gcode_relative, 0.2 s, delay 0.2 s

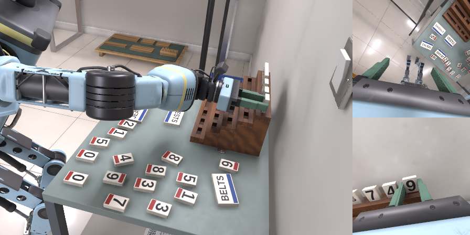R 774 -322 164, 90 -44 -5, -44 -90 0, 33. L 474 154 384, 0 0 -100, 0 -100 0, 110. Base. Camera 356 -959 594, 22 79 -58, 97 -21 8

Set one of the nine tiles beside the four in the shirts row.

T1 G91 G1 X0.0 Y0.0 Z0.0 A0.0 B0.0 C0.0 S0.0
